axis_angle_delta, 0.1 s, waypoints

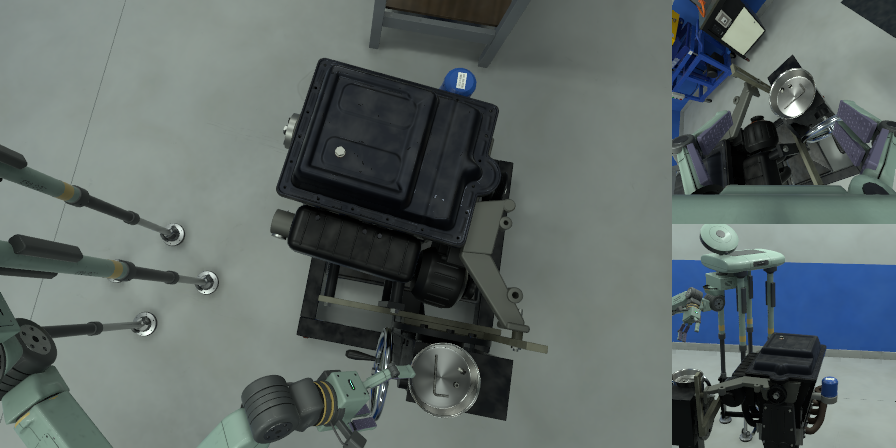R 663 538 1060, 47 60 -64, 27 -79 -54, 120. Camera 476 552 1885, -14 9 -99, 56 83 0

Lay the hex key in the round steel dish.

done
